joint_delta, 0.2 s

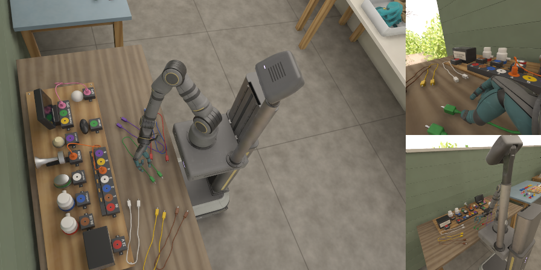R joints 54 42 28 134 73 40 -105, 351 67 47, -25 69 -68, 94 35 0, 16, tips 13 20 104, 13 59 105, 6 37 63. Torso joints 580. Base. Camera 532 655 1556, -29 -40 -87, -94 31 17

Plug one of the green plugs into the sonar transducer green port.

R489536515512541462452500t500500500i500500500m500500499 B500500500
